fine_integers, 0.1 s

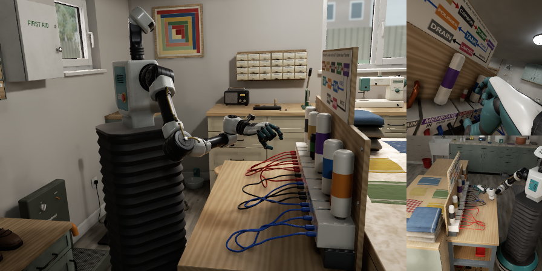R 333 -553 246, 31 -65 -70, -4 -74 67, 41, tips 15 8 117, 15 85 118, 7 44 74, -10 40 66, -22 39 60. Base. Camera -644 -1515 593, 53 82 -22, 83 -55 -4
33282,-55349,24605,23718,1000,3898,4125,1547,821,11695,1545,8523,11777,659,4370,7442,-1001,4009,6629,-2165,3893,5980,0,0,0

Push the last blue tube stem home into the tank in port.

33896,-54194,25398,23292,1762,4115,4141,1538,813,11693,1540,8539,11778,660,4371,7452,-1010,4006,6568,-2142,3896,5989,9,-4,3
